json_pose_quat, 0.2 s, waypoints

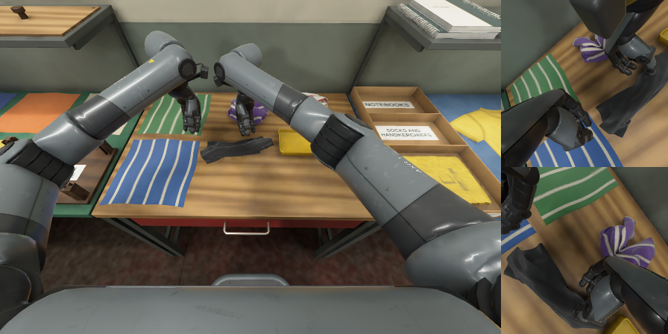R 608 15 831, -67 -16 -73, 71 18 -68, 33, tips 17 22 124, 26 72 125, 6 71 125, -15 71 121. L 577 183 875, -57 0 -82, -82 0 57, 3, tips 17 -37 123, 24 -57 124, 6 -57 124, -14 -57 121. Base. Head 0 55. Camera 123 0 1305, 57 0 -82, 0 -100 0
{"right": {"position": [0.608, 0.015, 0.831], "rotation": [0.228, -0.574, -0.732, 0.289], "gripper": 0.033, "thumb": [0.017, 0.022, 0.124], "index": [0.026, 0.072, 0.125], "middle": [0.006, 0.071, 0.125], "ring": [-0.015, 0.071, 0.121]}, "left": {"position": [0.577, 0.183, 0.875], "rotation": [0.209, 0.673, -0.677, -0.211], "gripper": 0.003, "thumb": [0.017, -0.037, 0.123], "index": [0.024, -0.057, 0.124], "middle": [0.006, -0.057, 0.124], "ring": [-0.014, -0.057, 0.121]}, "base": [0.000, 0.000, 0.000], "head": [-0.001, 0.959]}

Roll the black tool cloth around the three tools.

{"right": {"position": [0.607, 0.020, 0.828], "rotation": [0.230, -0.569, -0.733, 0.292], "gripper": 0.027, "thumb": [0.017, 0.026, 0.123], "index": [0.026, 0.067, 0.124], "middle": [0.006, 0.070, 0.124], "ring": [-0.015, 0.070, 0.121]}, "left": {"position": [0.576, 0.183, 0.875]}}
